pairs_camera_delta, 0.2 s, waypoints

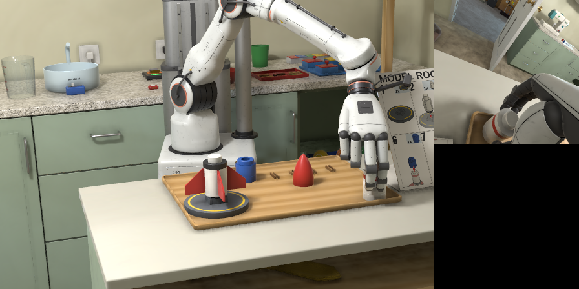R 362 77 1663, 4 96 27, -10 28 -96, 55, tips 22 28 177, 34 104 178, 9 104 178, -14 57 94, -31 56 84. Base. Camera 602, -3 -96 -28

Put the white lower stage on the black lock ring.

grip=-8 thumb thumb_x=+0 thumb_y=+3 thumb_z=+0 index index_x=+0 index_y=-5 index_z=+0 middle middle_x=+0 middle_y=-5 middle_z=+0 ring ring_x=+0 ring_y=+0 ring_z=-1 little little_x=+0 little_y=+0 little_z=+0 | base forward=+0 left=+0 turn_left=+0.0
